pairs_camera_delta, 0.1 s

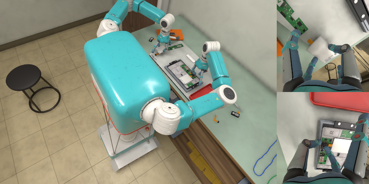R 380 -121 1053, -4 54 84, -100 -9 2, 14, tips 0 -14 123, 96 0 108, 0 13 123, -93 0 111. L 165 -313 1161, -4 52 86, 53 74 -42, 43, tips 0 27 123, 75 0 121, 0 -30 124, -75 0 121. Base. Camera 889, 3 -52 -85

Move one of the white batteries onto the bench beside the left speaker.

R: position x=-19 y=-22 z=+12 rotation rx=-0.1 ry=+3.8 rz=+5.3 grip=+1 thumb thumb_x=+0 thumb_y=+0 thumb_z=+1 index index_x=+0 index_y=+0 index_z=+0 middle middle_x=+0 middle_y=+0 middle_z=+0 ring ring_x=-3 ring_y=+0 ring_z=-3 | L: position x=-26 y=-37 z=+22 rotation rx=+0.0 ry=-0.1 rz=+0.1 grip=-15 thumb thumb_x=+0 thumb_y=-33 thumb_z=-22 index index_x=+0 index_y=+0 index_z=+0 middle middle_x=+0 middle_y=+47 middle_z=-36 ring ring_x=+0 ring_y=+0 ring_z=+0 | base forward=+0 left=+0 turn_left=+0.0
